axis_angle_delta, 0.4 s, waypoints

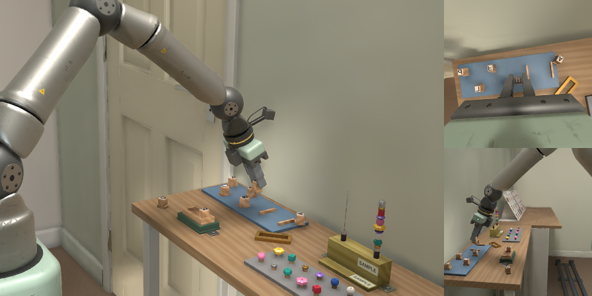R 687 78 86, 43 -3 -90, -6 -100 0, 17. Camera -218 -1070 622, 54 78 -30, 83 -56 3

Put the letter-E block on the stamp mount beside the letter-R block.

position: -5.7 0.4 0.0; rotation: 0.00 0.00 1.00 33.1; gripper: 1.2
